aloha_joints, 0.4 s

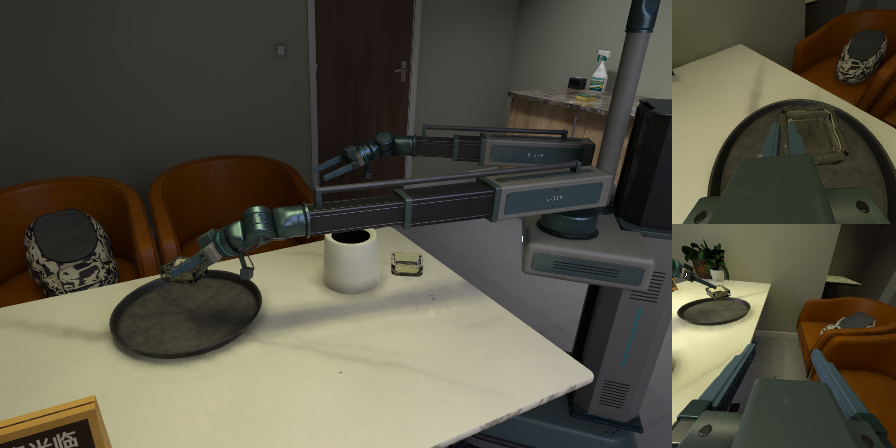R joints -7 64 106 61 -39 -67, 784 59 183, 70 65 -30, 68 -74 0, 80. L joints 36 198 198 34 -40 -44, 898 671 129, 83 16 -53, 16 -99 -4, 10. Torso joints 527. Camera 232 1427 666, 32 -85 -41, -94 -34 -1
[0.621, 0.198, 0.198, 0.597, -0.691, -0.767, 0.13, -0.131, 0.064, 0.106, 1.070, -0.677, -1.166, 1.00, 0.527]

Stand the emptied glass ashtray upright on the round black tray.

[0.662, 0.205, 0.205, 0.642, -0.797, -0.716, 0.00, -0.130, 0.064, 0.106, 1.071, -0.677, -1.166, 1.00, 0.527]
